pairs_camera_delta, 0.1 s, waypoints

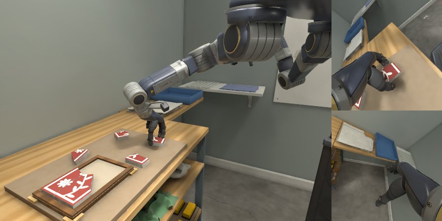R 426 -263 1125, 0 96 29, -54 -24 81, 96, tips 15 -12 123, 21 106 124, 4 106 125, -13 107 122, -28 104 102. L -39 116 835, 0 96 29, -46 25 -85, 67, tips 15 -6 124, 24 -87 125, 6 -88 125, -9 -40 66, -21 -39 60. Base. Camera 1253, 0 -96 -29

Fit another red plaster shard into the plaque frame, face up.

R: position x=+0 y=+0 z=+0 rotation rx=+0.1 ry=+0.0 rz=+0.0 | L: position x=+0 y=-1 z=+0 rotation rx=-0.2 ry=+0.0 rz=+0.0 grip=-25 thumb thumb_x=+0 thumb_y=-13 thumb_z=+0 index index_x=+0 index_y=+12 index_z=+0 middle middle_x=+0 middle_y=+14 middle_z=+0 ring ring_x=+0 ring_y=+0 ring_z=+0 little little_x=+0 little_y=+0 little_z=+0 | base forward=+0 left=+0 turn_left=+0.0
